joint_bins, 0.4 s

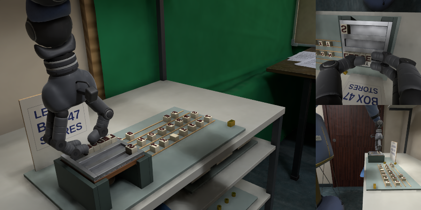R joints 127 3 -120 103 -65 31 87, 686 93 105, 1 -14 -99, -12 98 -14, 11, tips 0 -18 159, 15 16 161, -15 16 161. Torso joints 555. Base. Camera 125 316 421, 74 -56 -37, -62 -79 -5

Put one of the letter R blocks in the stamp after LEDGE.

133 142 122 134 128 128 118 29 128 128 128 128 129 127 128 129 127 128 128 128 128
